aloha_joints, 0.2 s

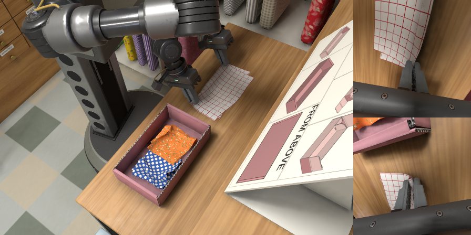R joints 105 -9 -127 138 -74 -27 157, 386 -113 24, 40 -9 -91, -89 20 -41, 8. L joints 101 4 -121 131 -68 -33 111, 429 82 22, 40 -9 -91, -89 20 -41, 4. Torso joints 627. Base. Camera 648 -710 887, -27 49 -83, 92 38 -8
[1.763, 0.073, -2.108, 2.279, -1.192, -0.569, 1.944, 0.03, 1.840, -0.156, -2.217, 2.404, -1.286, -0.478, 2.740, 0.07, 0.627, 0.000, 0.000, 0.000]

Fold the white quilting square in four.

[1.766, 0.061, -2.112, 2.281, -1.201, -0.573, 1.960, 0.16, 1.842, -0.158, -2.215, 2.405, -1.286, -0.476, 2.742, 0.21, 0.627, 0.000, 0.000, 0.000]
